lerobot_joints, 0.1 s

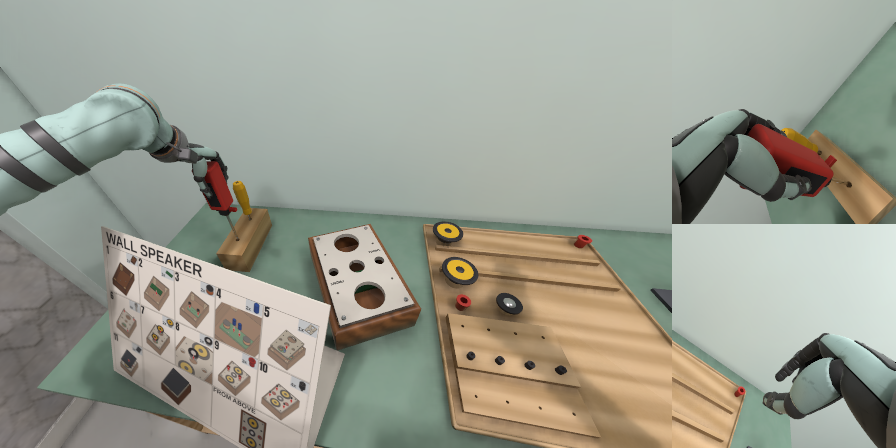R joints 30 73 29 111 90 -105 59, 520 -473 315, 34 -6 -94, 92 -18 34, 9, tips 13 24 104, 13 55 106, 5 37 62. L joints 84 84 -54 94 103 -81 52, 610 356 241, -1 3 -100, -100 7 1, 36, tips 14 -14 105, 18 -63 106, 4 -62 104. Torso joints 162. Base. Head 9 29. Camera 207 14 522, 73 13 -67, 15 -99 -4
{"right_j1.pos": 29.7, "right_j2.pos": 73.0, "right_j3.pos": 28.6, "right_j4.pos": 111.5, "right_j5.pos": 90.1, "right_j6.pos": -104.8, "right_j7.pos": 58.6, "right_grip.pos": 11, "right_thumb_x.pos": 12.6, "right_thumb_y.pos": 24.1, "right_thumb_z.pos": 104.3, "right_index_x.pos": 13.0, "right_index_y.pos": 54.6, "right_index_z.pos": 105.9, "right_middle_x.pos": 5.3, "right_middle_y.pos": 36.9, "right_middle_z.pos": 62.1, "left_j1.pos": 83.5, "left_j2.pos": 84.3, "left_j3.pos": -53.8, "left_j4.pos": 94.2, "left_j5.pos": 103.2, "left_j6.pos": -81.3, "left_j7.pos": 52.1, "left_grip.pos": 45, "left_thumb_x.pos": 13.5, "left_thumb_y.pos": -13.8, "left_thumb_z.pos": 104.6, "left_index_x.pos": 18.1, "left_index_y.pos": -63.1, "left_index_z.pos": 105.6, "left_middle_x.pos": 3.7, "left_middle_y.pos": -62.1, "left_middle_z.pos": 104.5, "t1.pos": 162.4, "forward.pos": 0.0, "left.pos": 0.0, "turn_left.pos": 0.0, "pan.pos": 8.7, "tilt.pos": 28.6}

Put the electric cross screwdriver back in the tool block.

{"right_j1.pos": 29.6, "right_j2.pos": 73.0, "right_j3.pos": 28.7, "right_j4.pos": 111.5, "right_j5.pos": 90.1, "right_j6.pos": -104.8, "right_j7.pos": 58.6, "right_grip.pos": 12, "right_thumb_x.pos": 12.2, "right_thumb_y.pos": 23.4, "right_thumb_z.pos": 104.6, "right_index_x.pos": 12.9, "right_index_y.pos": 54.8, "right_index_z.pos": 105.9, "right_middle_x.pos": 5.3, "right_middle_y.pos": 36.9, "right_middle_z.pos": 62.2, "left_j1.pos": 82.7, "left_j2.pos": 84.3, "left_j3.pos": -53.9, "left_j4.pos": 94.7, "left_j5.pos": 102.3, "left_j6.pos": -80.3, "left_j7.pos": 52.3, "left_grip.pos": 26, "left_thumb_x.pos": 15.9, "left_thumb_y.pos": -41.6, "left_thumb_z.pos": 97.4, "left_index_x.pos": 18.1, "left_index_y.pos": -47.2, "left_index_z.pos": 101.6, "left_middle_x.pos": 4.1, "left_middle_y.pos": -50.0, "left_middle_z.pos": 99.9, "t1.pos": 162.6, "forward.pos": 0.1, "left.pos": 0.0, "turn_left.pos": 0.0, "pan.pos": 8.7, "tilt.pos": 28.6}
